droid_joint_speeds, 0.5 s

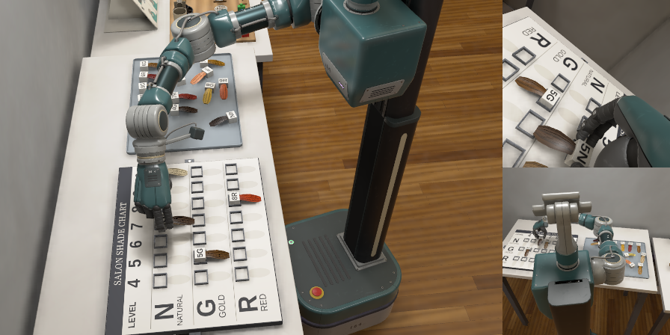R joints 80 8 -83 69 90 -57 -19, 584 177 79, -1 -1 -100, 25 97 -1, 23, tips 15 28 124, 23 66 125, 6 66 125, -10 43 56, -22 42 51. Torso joints 678. Base. Camera 669 978 1070, -23 -65 -73, -94 34 0

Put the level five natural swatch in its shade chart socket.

[-0.03, -0.51, 0.02, -0.81, 0.13, 0.02, -0.38, 0.91, 0.000, 0.000, 0.000, 0.000, 0.000, 0.000, 0.000, 0.000, 0.000, 0.000, 0.000, 0.000, 0.000, 0.000, 0.000, 0.000, 0.000, 0.000, 0.000]
